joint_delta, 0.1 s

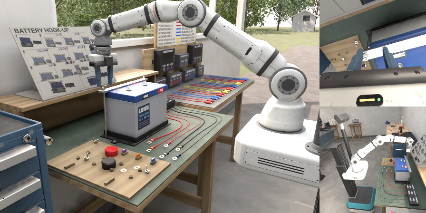R joints -13 51 54 0 76 25, 744 162 240, 0 0 -100, -21 -98 0, 45. Torso joints 467. Base. Camera -48 1008 487, 50 -82 -30, -85 -52 1

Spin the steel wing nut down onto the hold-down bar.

R515461574500466420499 B500500500
